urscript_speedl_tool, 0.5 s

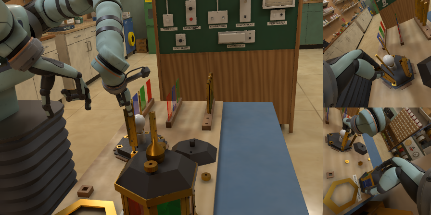R -198 202 568, 0 100 0, 91 0 41, 40, tips 13 3 104, 13 75 105, 5 37 62. L -121 324 842, 21 97 8, 35 0 -94, 0, tips 13 -29 104, 14 -45 106, 5 -38 53. Base. Camera 491, -3 35 94, 100 8 0

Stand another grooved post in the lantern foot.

speedl(in_tool([0.000, 0.000, 0.000, 0.00, 0.00, 0.00]), a=5) # right
rq_move(127) # right
set_thumb([0.000, 0.000, 0.000]) # right
set_index([0.000, 0.000, 0.000]) # right
set_middle([0.000, 0.000, 0.000]) # right
speedl(in_tool([0.000, -0.001, 0.003, 0.01, 0.00, -0.03]), a=5) # left
rq_move(255) # left
set_thumb([0.000, 0.000, 0.000]) # left
set_index([0.000, 0.000, 0.000]) # left
set_middle([0.000, 0.000, 0.000]) # left
set_base([0.000, 0.000, 0.000])
